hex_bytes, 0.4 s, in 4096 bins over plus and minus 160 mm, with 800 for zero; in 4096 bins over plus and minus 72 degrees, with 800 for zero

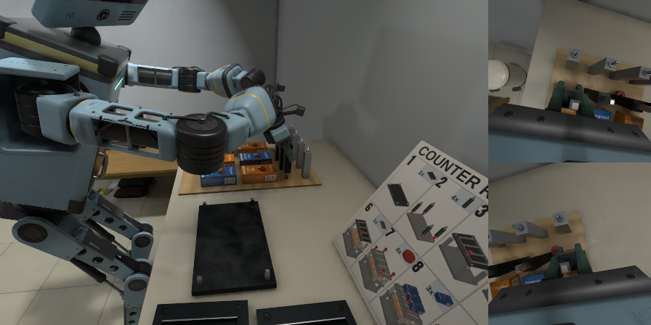R 141 388 746, 43 90 5, 10 0 -99, 22. L 118 378 953, 43 90 5, 11 1 -99, 22. Base. Camera 1307, -1 48 88, 100 2 0

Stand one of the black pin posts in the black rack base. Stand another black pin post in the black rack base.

79BA7668A83D80377DFFF7D69824C582C8047A0FFF800800800
